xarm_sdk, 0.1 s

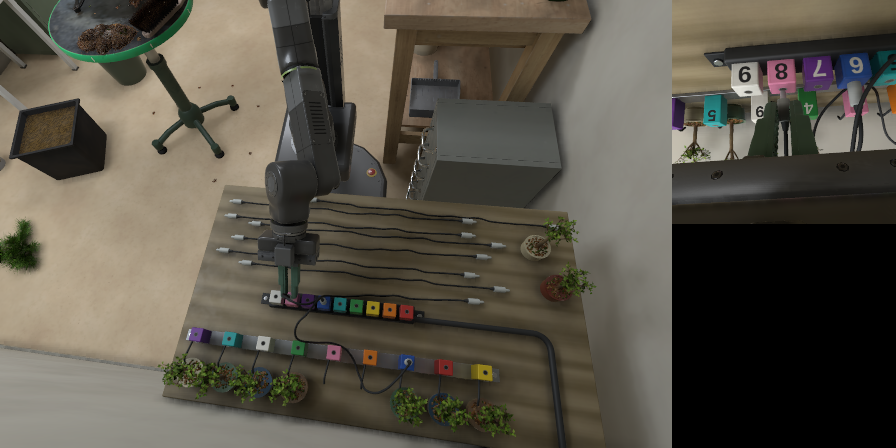R 645 66 70, 72 0 -69, 1 100 0, 10. Base. Camera 785 221 740, -40 -11 -91, -11 99 -7
arm.set_servo_cartesian([644.7, 65.9, 70.1, -179.9, 46.3, 179.8])
arm.set_gripper_position(79)
base.move(0.0, 0.0, 0.0)

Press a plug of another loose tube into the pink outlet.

arm.set_servo_cartesian([643.6, 65.8, 50.2, -179.9, 45.0, 179.8])
arm.set_gripper_position(0)
base.move(0.0, -0.2, 0.0)
